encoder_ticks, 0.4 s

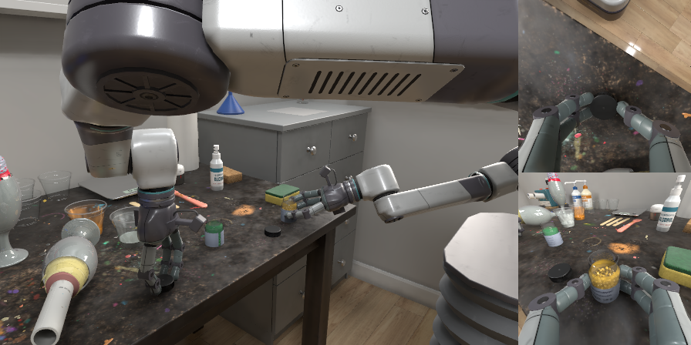R joints 21 41 -53 108 -16 -21 144, 594 -82 28, 76 53 -37, 58 -82 0, 35, tips 0 -26 145, 12 26 146, -12 26 146. L joints 106 49 -124 80 -80 63 144, 589 320 23, 0 0 -100, -45 89 0, 31, tips 0 25 145, 12 -23 146, -12 -24 146. Torso joints 216. Camera 87 656 404, 61 -73 -29, -76 -64 2
2283,2517,1442,3275,1866,1814,3683,35,0,-26,145,12,26,146,-12,26,146,3257,2611,634,2960,1140,2760,3683,31,0,25,145,12,-23,146,-12,-24,146,216

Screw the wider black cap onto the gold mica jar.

2282,2516,1442,3273,1866,1816,3682,20,0,-10,140,12,15,144,-12,14,143,3319,2591,664,3009,1150,2832,3740,16,0,10,141,12,-11,143,-12,-12,143,216
